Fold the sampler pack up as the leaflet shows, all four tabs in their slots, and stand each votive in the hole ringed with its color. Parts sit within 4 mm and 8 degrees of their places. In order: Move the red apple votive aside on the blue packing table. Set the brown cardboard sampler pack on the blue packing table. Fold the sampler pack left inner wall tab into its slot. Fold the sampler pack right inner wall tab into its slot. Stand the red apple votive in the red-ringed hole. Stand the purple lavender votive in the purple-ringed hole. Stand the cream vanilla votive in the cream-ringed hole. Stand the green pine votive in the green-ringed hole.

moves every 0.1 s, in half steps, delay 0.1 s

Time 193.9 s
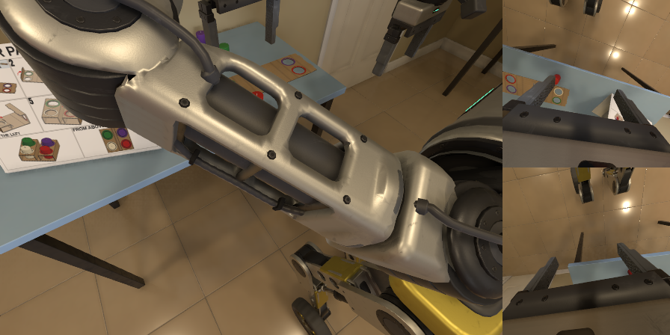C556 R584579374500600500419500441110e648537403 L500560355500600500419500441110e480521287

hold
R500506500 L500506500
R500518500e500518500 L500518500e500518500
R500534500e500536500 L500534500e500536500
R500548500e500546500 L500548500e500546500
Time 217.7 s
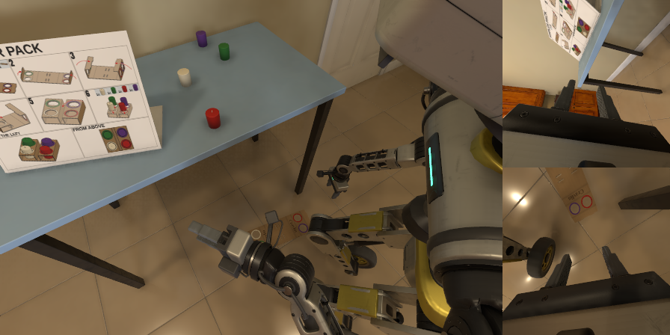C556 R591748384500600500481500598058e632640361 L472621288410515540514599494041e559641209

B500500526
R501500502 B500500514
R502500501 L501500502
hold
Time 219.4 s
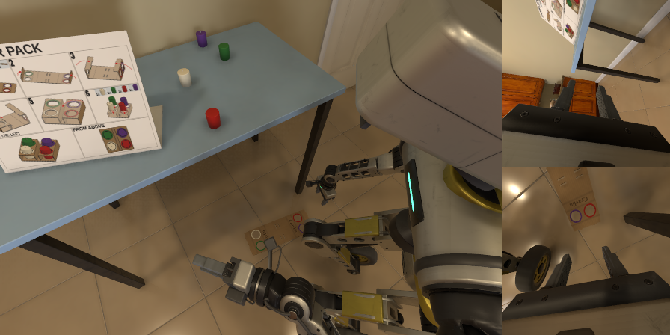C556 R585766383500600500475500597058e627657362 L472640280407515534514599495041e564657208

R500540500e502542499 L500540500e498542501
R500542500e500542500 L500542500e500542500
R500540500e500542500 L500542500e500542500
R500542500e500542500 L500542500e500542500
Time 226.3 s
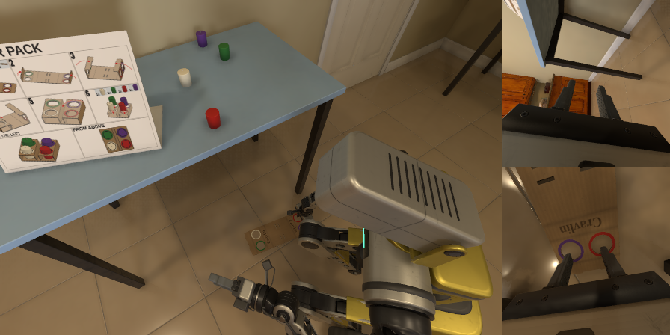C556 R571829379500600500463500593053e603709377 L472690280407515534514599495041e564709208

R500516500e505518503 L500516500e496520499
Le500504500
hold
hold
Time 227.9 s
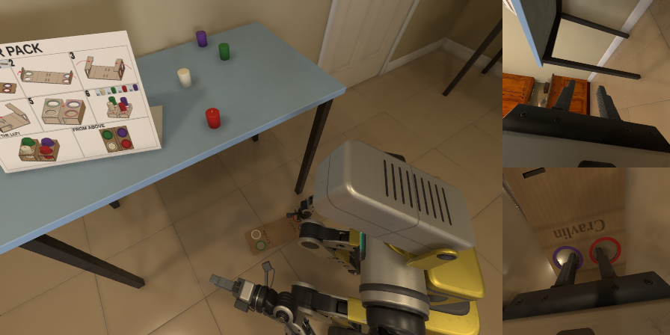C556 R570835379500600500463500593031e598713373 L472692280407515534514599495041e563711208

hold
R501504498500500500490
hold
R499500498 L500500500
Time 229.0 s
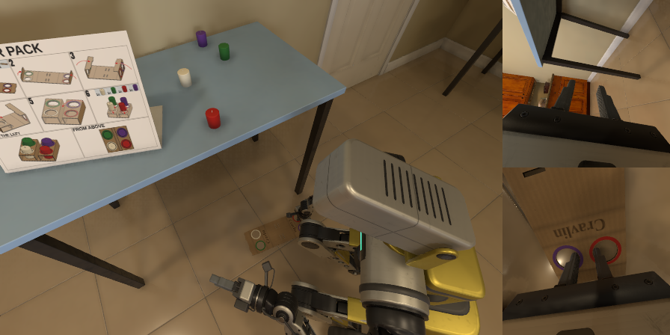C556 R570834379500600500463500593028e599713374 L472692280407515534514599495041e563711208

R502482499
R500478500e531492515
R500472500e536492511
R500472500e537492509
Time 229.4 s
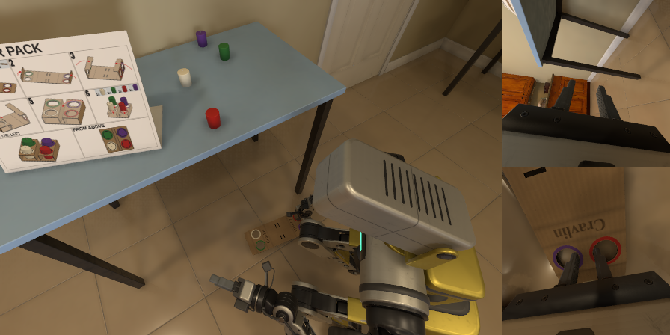C556 R570830379500600500463500593028e605711377 L472692280407515534514599495041e563711208

R501476502e531494506
R500482500e520496505
hold
hold
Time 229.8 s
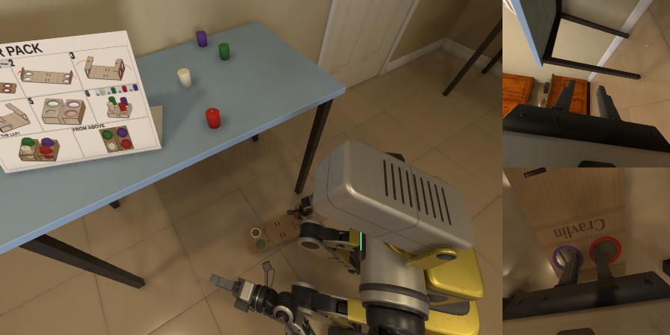C556 R571825379500600500463500593028e610710378 L472692280407515534514599495041e563711208

hold
hold
R492480502500496500500e514494505
R485460504500492500500e527490507
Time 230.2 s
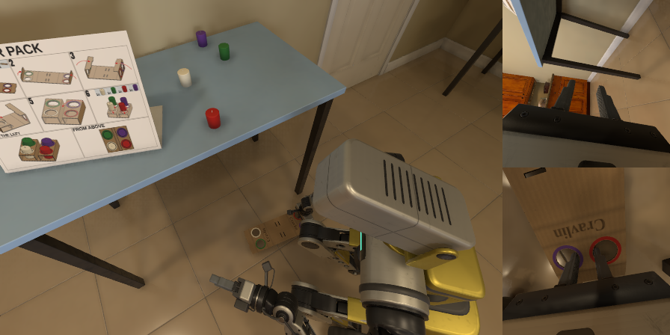C556 R570824379500600500462500592028e611710379 L472692280407515534514599495041e563711208

R475440507500486500500e535488507
R464428505500482500500e532490504
R451428509500478500500e512490513
R440436510500476500500
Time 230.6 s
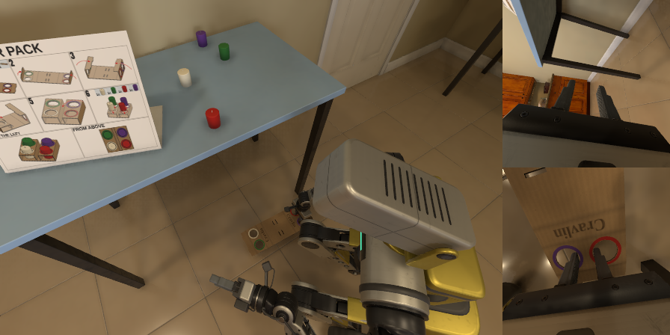C556 R563810380500600500450500587028e617707381 L472692280407515534514599495041e563711208

R432440510500474500500
R432444508500474500500
R446458506500480500500
R462470504500486500500
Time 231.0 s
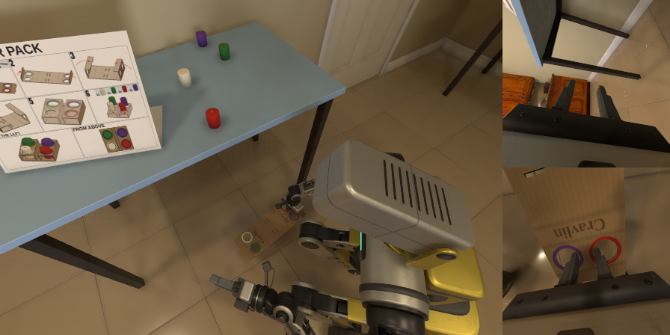C556 R549798382500600501436500577028e611706386 L472692280407515534514599495041e563711208

R482484503498492501500
hold
R500502500
hold
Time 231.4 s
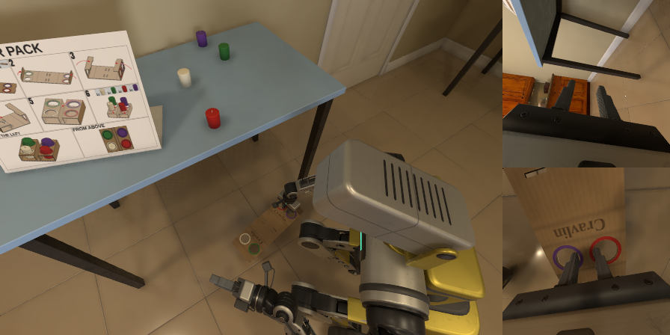C556 R547796383500600500433500574028e609706386 L472692280407515534514599495041e563711208

hold
R500494500 L500496500
R500486500e499486502 L500488500e500488500
R500478500e498476501 L500478500e502476499
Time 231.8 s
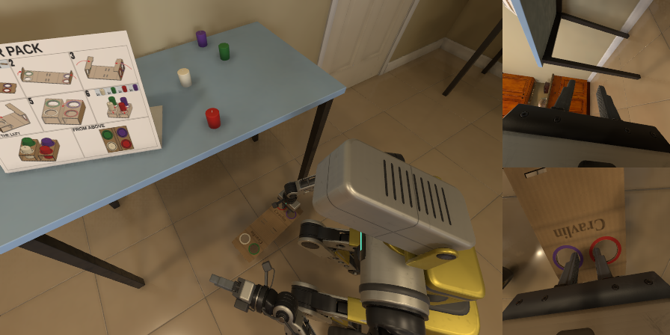C556 R547795382500600500433500574028e609705387 L472691280407515534514599495041e563710208

R500472500e498468499 L500470500e502466499
R500464500e499462498 L500464500e502462499
R500456500e501456502 L500456500e498458501
R500448500e503454503 L500448500e494458502
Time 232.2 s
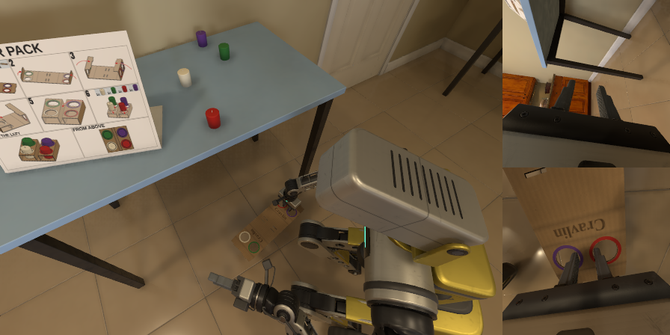C556 R547787383500600500433500574028e609697387 L472683280407515534514599495041e563702208

R500448500e503456503 L500446500e494458502
R500454500e501456502 L500454500e498458501
R500458500e500458500 L500460500e500458500
R500458500e500458500 L500460500e500458500
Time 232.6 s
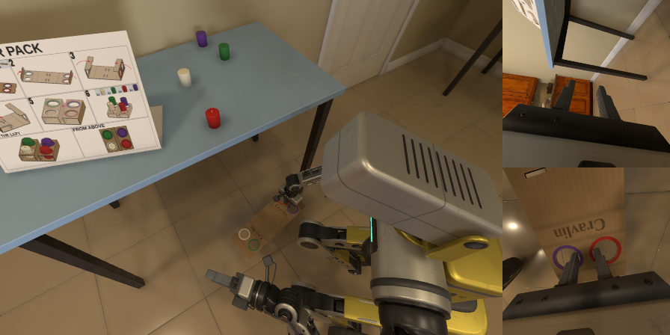C556 R547777383500600500433500574028e610687387 L472672280407515534514599495041e562693208

R500458500e500458500 L500456500e500458500
R500460500e499458498 L500458500e500458500
R500458500e500458500 L500458500e500458500
R500458500e500458500 L500460500e502458499
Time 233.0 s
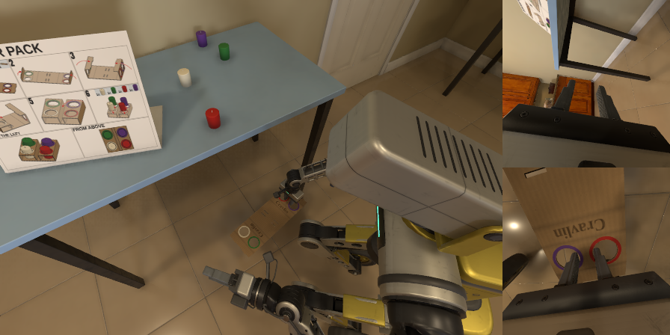C556 R547768382500600500433500574028e610678387 L473663280407515534514599495041e562684208

R500458500e500458500 L500458500e500458500
R500460500e500458500 L500460500e500458500
R500456500e500458500 L500456500e498458501
R500458500e500458500 L500458500e500458500
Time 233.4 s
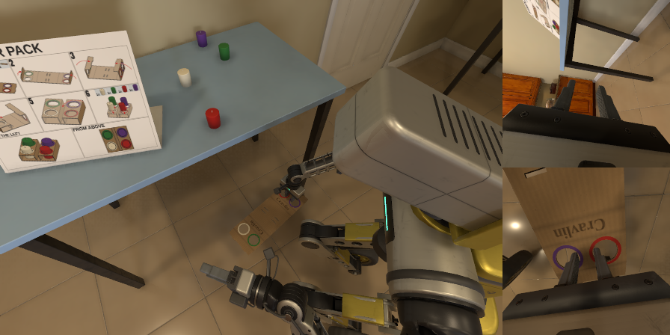C556 R547759382500600500433500574028e610669387 L473654280407515534514599495041e562675208

R500460500e499458498 L500460500e502458499
R500460500e500458500 L500460500e502458499
R500456500e500458500 L500458500e500458500
R500456500e501458502 L500456500e498458501
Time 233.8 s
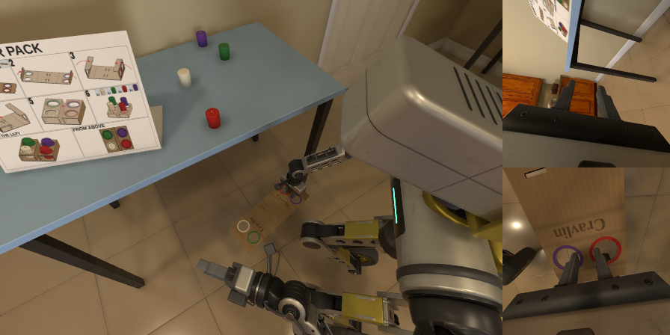C556 R547750382500600500433500574028e610660387 L473645280407515534514599495041e562666208

R500460500e500460500 L500460500e500458500
R500462500e498460499 L500462500e502460499
R500460500e500458500 L500460500e500460500
R500458500e500458500 L500456500e498460501
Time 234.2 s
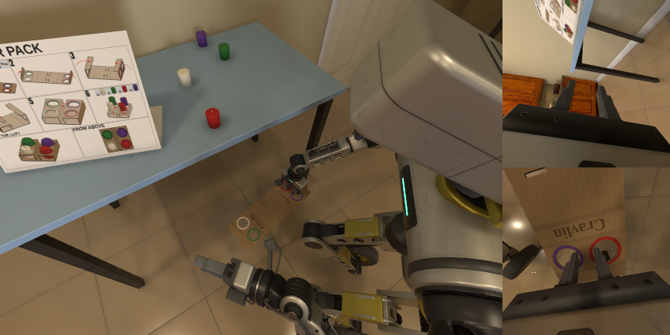C556 R547741383500600500433500574028e610651387 L472637280407515534514599495041e562657208

R500458500e500458500 L500458500e500460500
R500460500e500460500 L500460500e500458500
R500460500e500460500 L500460500e500460500
R500460500e500460500 L500460500e500460500
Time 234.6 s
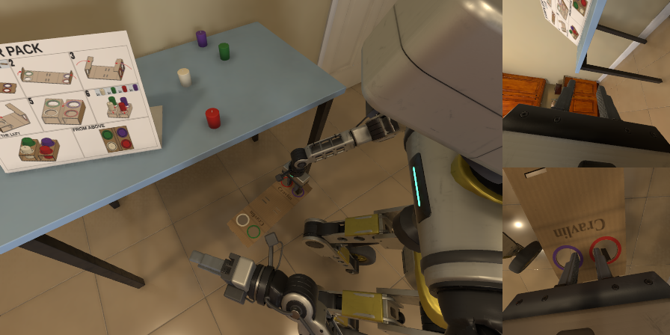C556 R547732383500600500433500574028e610643387 L473628280407515534514599495041e562649208

R500464500e498462499 L500466500e504460501
R500474500e495464495 L500474500e510460499
R499484498e495476495 L500484500e506474500
L500492500
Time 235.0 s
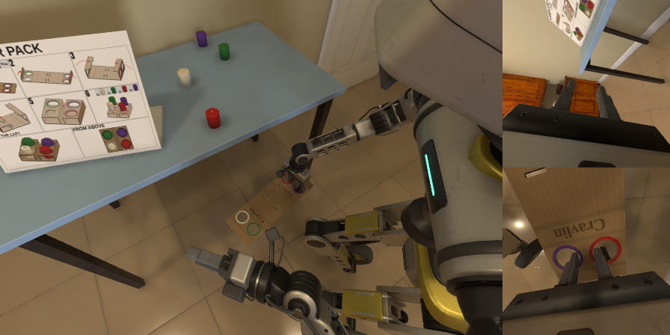C556 R547727383500600500433500574028e609635387 L472622280407515534514599495041e564641208

hold
R500498500
hold
hold
R481490499504496509500 L501504504500498494500
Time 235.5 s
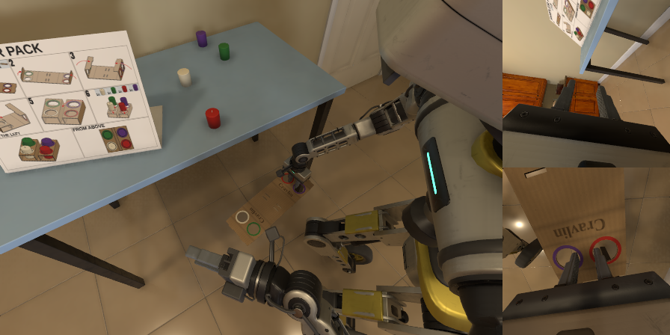C556 R547726382500600500433500574028e609635387 L472622280407515534514599495041e563641208

R461480500507492519500 L503512510499496490500
R442470499510488528500 L504518515500492484500
R429464498511484534500 L505522517501490479500
R420460496514484538500 L507524519500490477500
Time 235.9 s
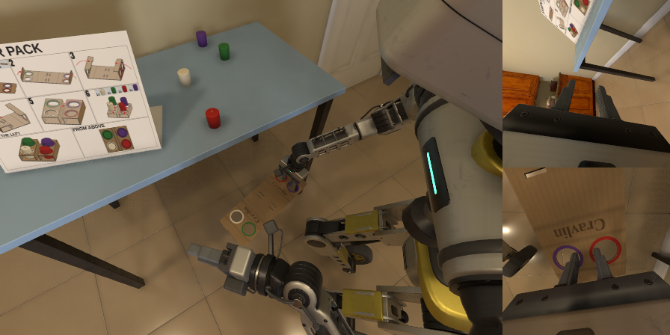C556 R535721382481598506429482568028e610635387 L473625283408526529526597496041e562644215

R418458495515484540500 L507526519500492475503
R422458494515484540500e499502496 L507526519500490475500e485508545
R424458493512482538500 L508524521500490477500
R425458491512482538500 L510524520500490477500
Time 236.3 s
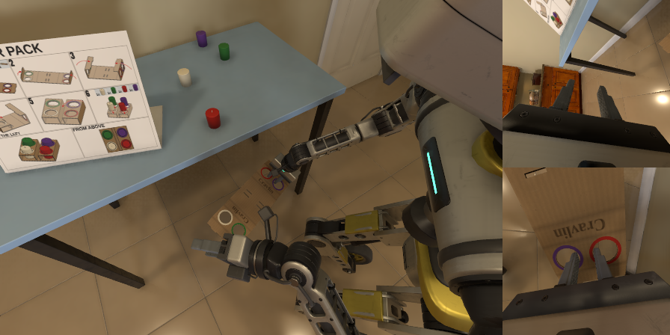C556 R518712381453588511430456556028e610636385 L475631287412541523542591499044e559646225

R429460488515484540500 L509524518500490477500
R432460485515484540500 L510524520500490477500
R435460482512484538500 L508524521500492477500
R438462477512484538500 L507524519500492475500
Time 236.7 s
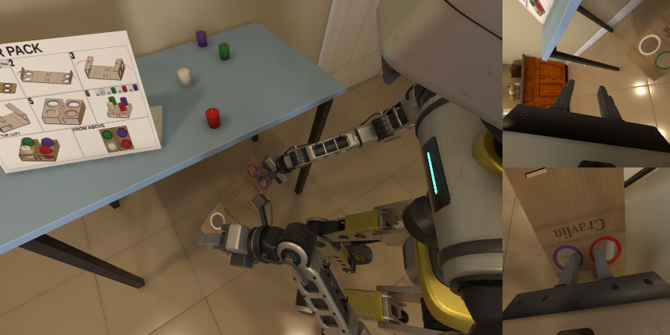C556 R503703378429570512440432542028e609639380 L477636291419556517557582502044e558647236

R441462474514484538500 L507524519500490475503
R445462471515484540500 L510522520500490477500e487496545
R447462471515482540500 L510522520500490477500e488496540
R451466465514482538500 L511524520500490477500e488494540
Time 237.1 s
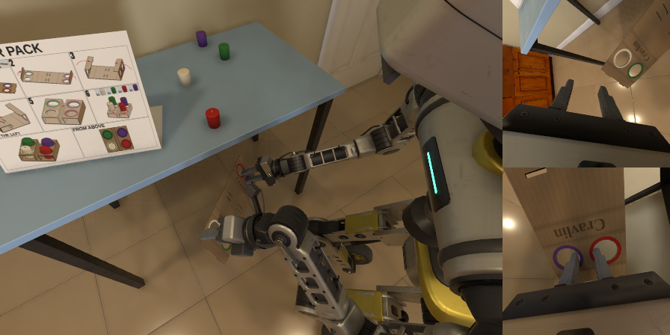C556 R491695372411545508458413527028e607644369 L478641295429569512570571507047e556646245

R453466463512484538500 L510524520500490477500e482492534
R456466460512484538500 L510522520500490477500e481492530
R458464459512484538500 L510522520500490477500e476490525
R460466457514484538500 L511522520502490477500e472490518
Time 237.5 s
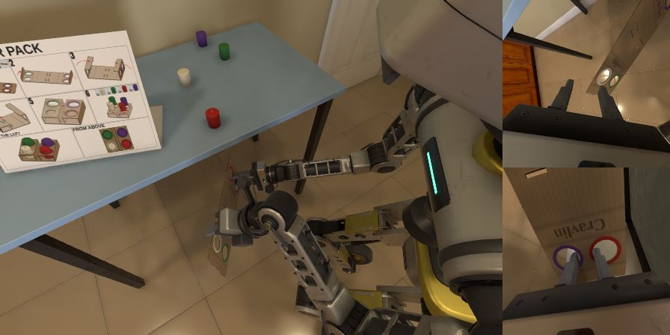C556 R481687362401515498485402513028e601647355 L481647300442581506581556514047e551644252

R461466454514484538500 L511522520502492475503e471488516
R463466454512482538500 L510522520500492475500e477488523
R463466454512482538500 L510522520500490477500e479488522
R463468456512484538500 L511522520500490477500e478488518
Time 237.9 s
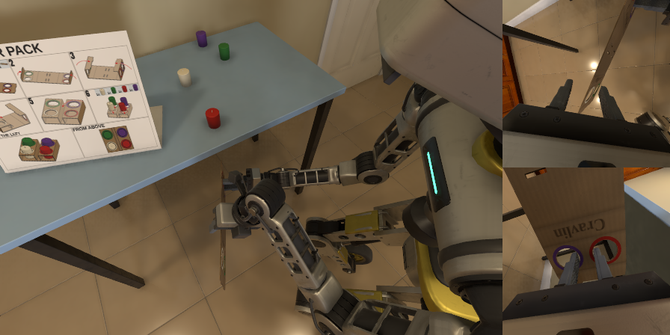C556 R474681353401491487508400504028e588647349 L483651304455589504588543519050e546642256

R466468457512484536500 L511520520500492477500e482488519
R474474465510486530500 L508516516499492482500e486490518
R481482476508490521500 L507512511501494487500e488492509
R491492488 L503506505
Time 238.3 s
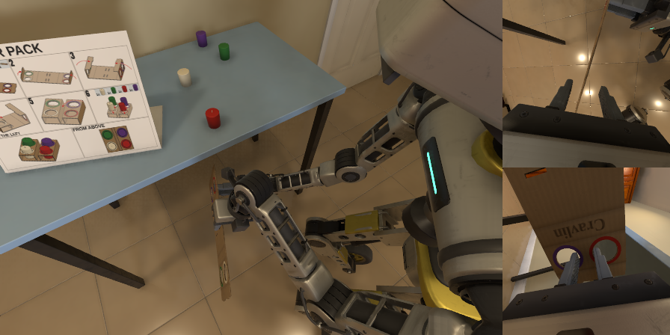C556 R468676346407471476530405499028e571643349 L485654308468595501592531524050e543640259

R497496497501498504500
hold
R500500500500500500500
hold
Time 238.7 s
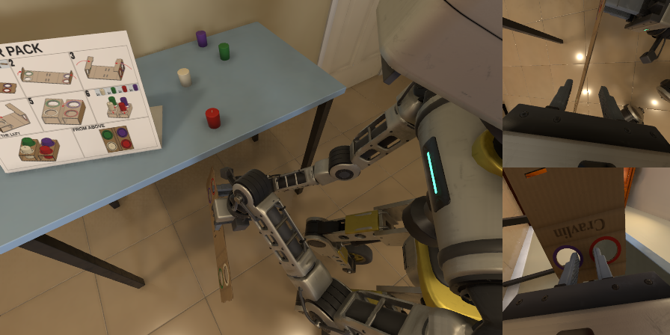C556 R468675345408470475532405498028e570642350 L485655308468595502592530525050e542640259

R500500500
hold
L498502499500500500490
L493516498
L487532499500500500487
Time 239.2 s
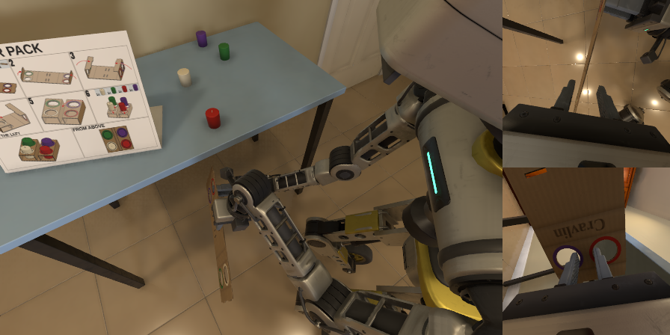C556 R468675345408470475532405498028e570642350 L484656308468595502592530525040e543640259

L484544500
L484548500500500500496
L488540501
L492524500
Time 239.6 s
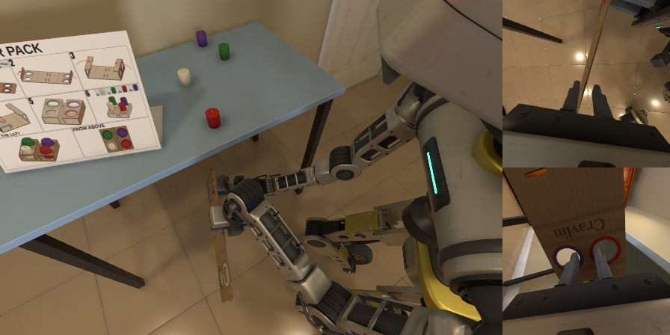C556 R468675345408470475531405498028e570642350 L481665308468595502592530525024e544641258

L496510501
L498504501
hold
L500500500500500500476
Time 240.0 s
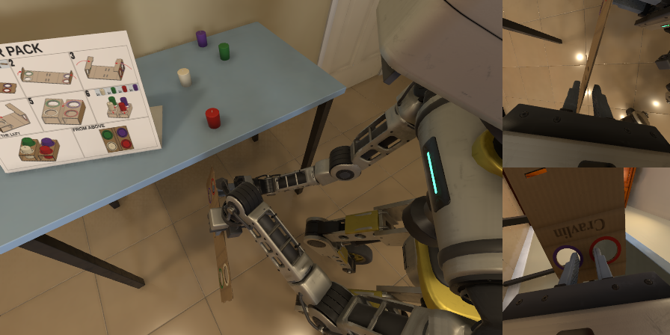C556 R468675345408470475532405498028e570642350 L480667308468595502592530525024e544641258

hold
hold
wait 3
R500500500500500500518
hold
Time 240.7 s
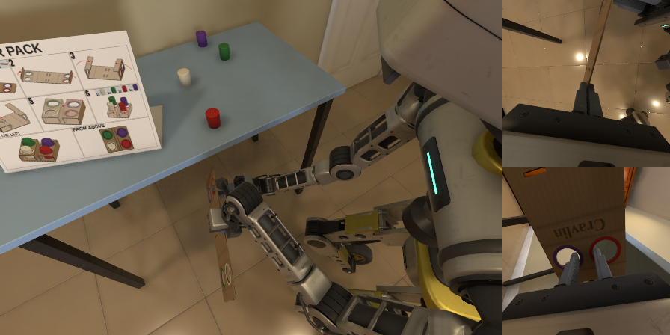C556 R468675345408470475532405498028e570642350 L480667308468595502592530525002e544641258

hold
hold
R507504502
R518508506
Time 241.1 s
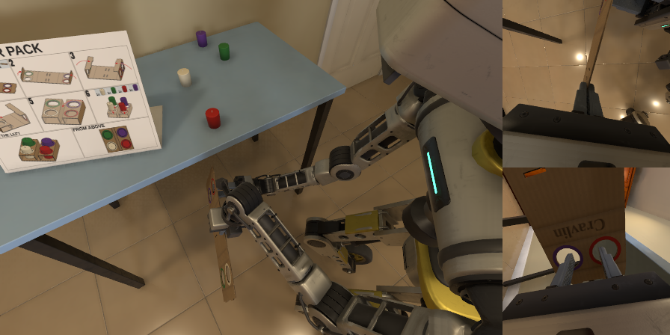C556 R468675346408470475532405498046e570643350 L480667308468595502592530525002e544641258

R531510508
R542512510
R547502512499502498495 L500494492499498504500
R547478514499506496500 L503486479497496511500
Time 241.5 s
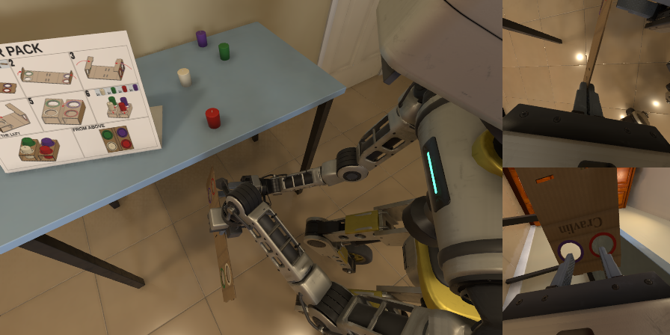C556 R476677348408470476531405498041e580646350 L480666307467594501592532525002e544641257

R547460512498508494496e604518493 L506480467494496516500
R544442511498510492500 L509470450492494523500e527516468
R538422511498512492496 L510458429490490532500e549522466
R534408512498514492500 L513448416487488539500e560522461
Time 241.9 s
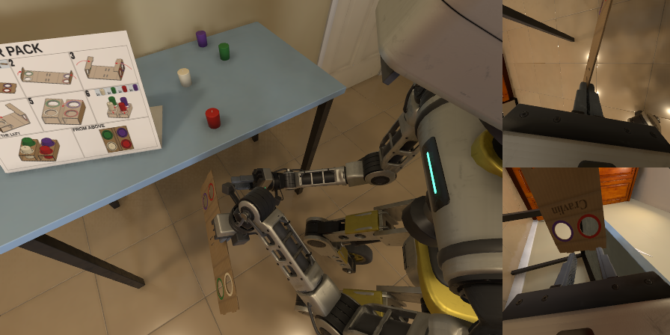C556 R485665350404476483525403497033e602648348 L482660297452587495583548527002e551644251

R532406512497516490496 L512444414484486541500e554518453
R534404512497516490500 L508438419485488543500e545512451
R534404510496514491496 L502434429485492543500e545508459
R532404512497514490500 L496428445485496543500e532504465
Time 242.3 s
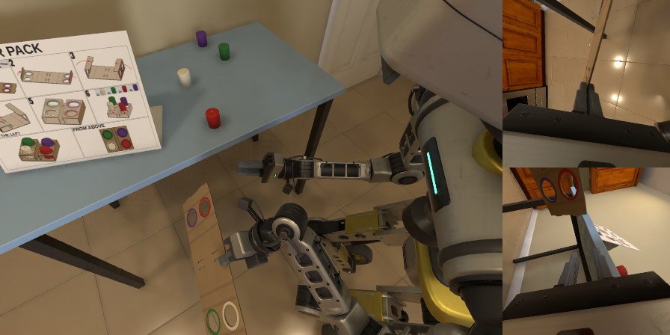C556 R493646353401484494516401497025e618645349 L484647280428567482562574526002e561647241

R533404514497516490500 L488422464485500545500e507502463
R534410526497518488500 L478418481485506545500e484498463
R532418541496520486500 L473414493485510543500e472494466
R527432563496522486500 L473414507484512541500e466492474
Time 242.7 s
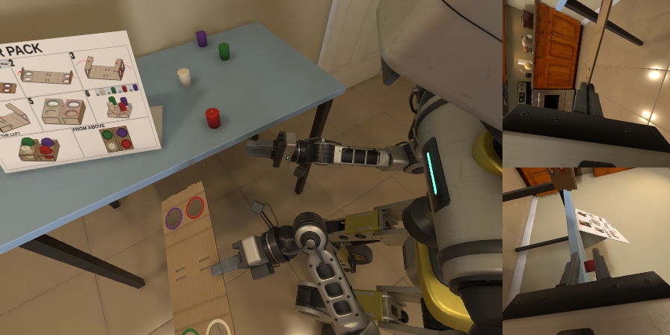C556 R500626359401493507507400498025e625642358 L480629274410538478536592516002e560647233

R522452583496524485497 L473416524486516541500e461492479
R516468583496522485500 L480428549489522538500e460492490
R511480565497516488500 L489442577492526531500e464492505
R506488540498510494500 L499460599494530524500e471494522
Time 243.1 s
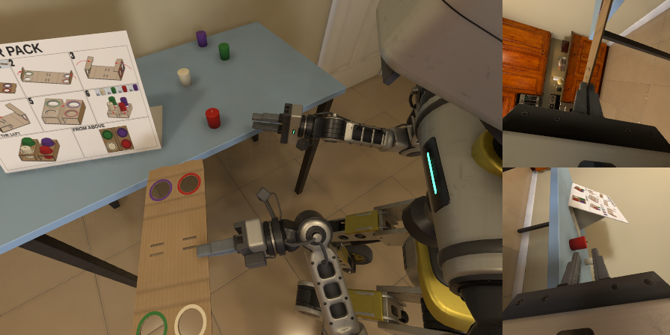C556 R503619374402504522496400500022e625639370 L476614284401511490511599504002e552645232

L507478612496532516500e478496533
L513492619498532509500e479496539
L517496620500532506500e480494541
L515498604500528506500
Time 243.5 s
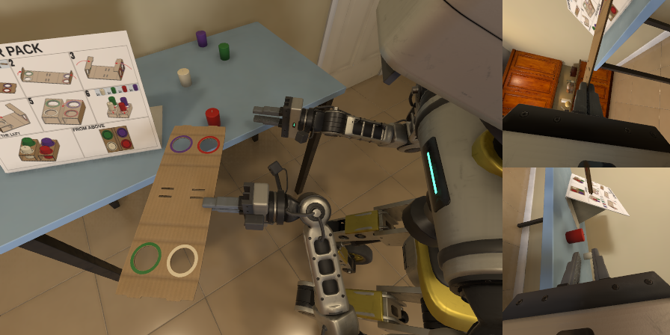C556 R504618376403505524495400501022e625638371 L478610309401502513502600500002e547644240

L512500576499522504500
L505500544501514502500
L503500518500506500500
hold
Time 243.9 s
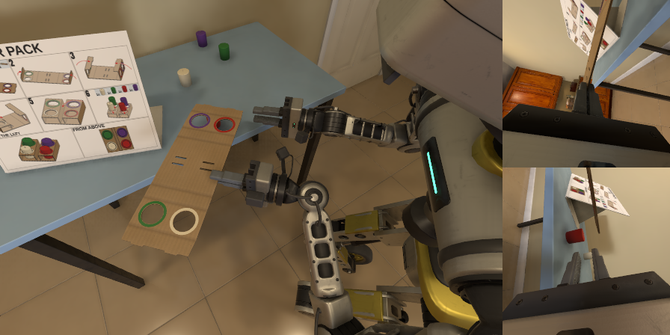C556 R504618376403505524495400501022e625639371 L480610320403500524500600500002e546644244

hold
hold
B500500497
B500500489
B500500477
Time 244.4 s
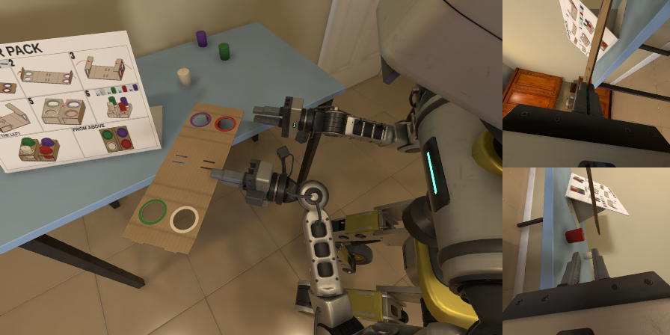C556 R505618377403505525495400501022e626639370 L480610321403500525500600500002e545644245

R501500502 B500500465
L501500502 B500500454
R503500501 B500500445
B500500437
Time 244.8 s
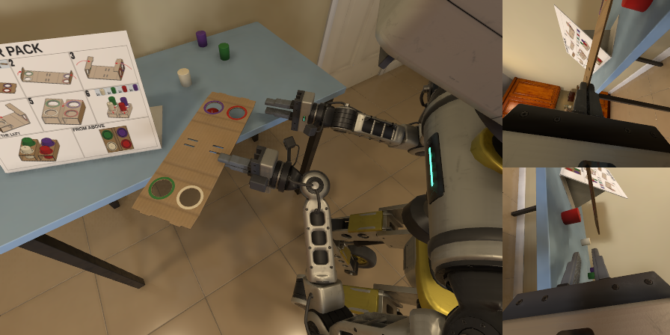C556 R517618389407505537495400501022e636638366 L485610336407500537500600500002e540644252

B500500431
L501500502 B500500426
R501500502 B500500422
B500500420
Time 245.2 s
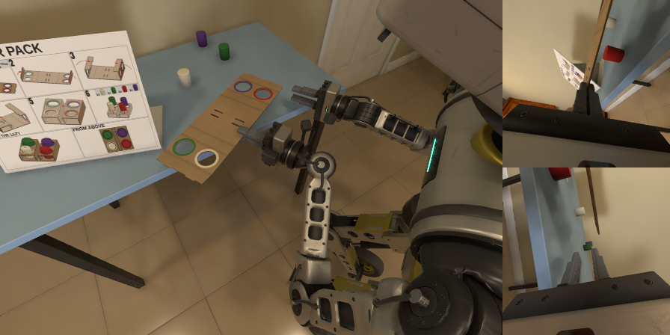C556 R541618404417505556496400502022e652638356 L498610359417500556500600500002e533644265

B500500420
R500500500500502500500 B500500423
B500500427
R499500499 B500500432
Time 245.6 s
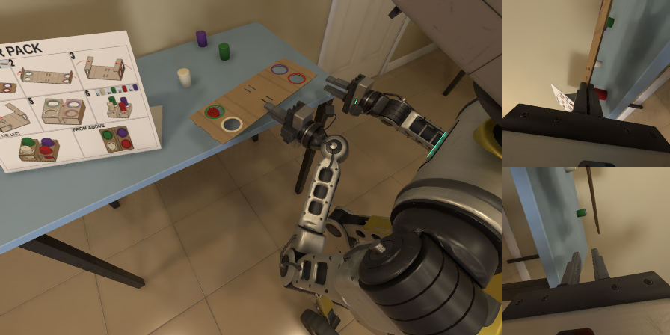C556 R568618413433505574496400503022e666638340 L517610380432500574500600500002e529644280

B500500438
B500500447
L498500499 B500500456
B500500467
